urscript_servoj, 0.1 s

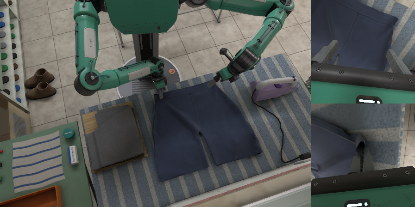R joints 83 2 -122 118 40 -78 28, 398 70 840, 46 11 -88, -86 -20 -47, 4. L joints 48 80 -46 125 99 -86 67, 425 352 1034, -3 -29 -96, -42 87 -25, 110. Torso joints 682. Base. Camera 934 19 2037, -38 2 -93, 6 100 -1
servoj([1.4456, 0.0318, -2.1239, 2.0553, 0.6959, -1.3562, 0.4961]) # right
rq_move(246) # right
servoj([0.8463, 1.3993, -0.8027, 2.1852, 1.7360, -1.5002, 1.1734]) # left
rq_move(0) # left
set_torso([0.682])
set_base([0.000, 0.000, 0.0000])

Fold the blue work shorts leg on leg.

servoj([1.4481, 0.0328, -2.1216, 2.0580, 0.7005, -1.3563, 0.4946]) # right
rq_move(242) # right
servoj([1.0221, 1.3404, -0.9269, 2.1517, 1.7657, -1.5417, 1.1810]) # left
set_torso([0.681])
set_base([0.000, 0.000, 0.0002])
